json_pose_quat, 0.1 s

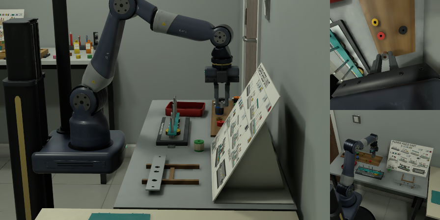R 532 -92 102, 1 -1 -100, 100 -1 1, 21. Base. Camera 464 -1880 570, -7 96 -27, 100 6 -2
{"arm": {"position": [0.532, -0.092, 0.102], "rotation": [0.006, 0.709, 0.705, 0.000], "gripper": 0.021}, "base": [0.000, 0.000, 0.000]}

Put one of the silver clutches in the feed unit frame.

{"arm": {"position": [0.474, -0.072, 0.121], "rotation": [0.002, 0.709, 0.705, -0.002], "gripper": 0.000}}
